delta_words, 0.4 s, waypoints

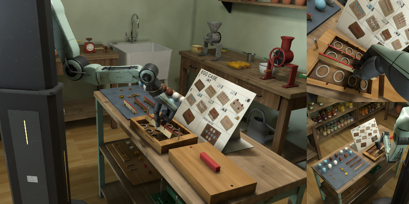R 53 603 1244, -21 97 -11, 92 24 30, 0, tips 20 49 149, 22 66 150, 8 54 75, -14 52 67. Base. Camera 674, 1 37 93, 100 -4 0

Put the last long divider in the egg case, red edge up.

R left 1 down 2 away 2 tipaway 1 ccw 1 tipright 1t502513496i502488496m500499501r500500500 B500500500
